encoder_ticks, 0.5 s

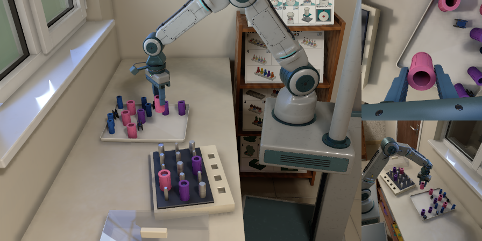R joints -19 29 -12 100 7 52 -41, 565 86 179, 0 0 -100, 71 -71 0, 38. Torso joints 504. Base. Camera 152 1232 841, 24 -81 -53, -97 -25 -5
1833,2378,1909,3184,2131,2640,1577,38,504,0,0,2048

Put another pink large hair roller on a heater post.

1703,2316,1963,3283,2098,2599,1657,30,504,0,0,2048
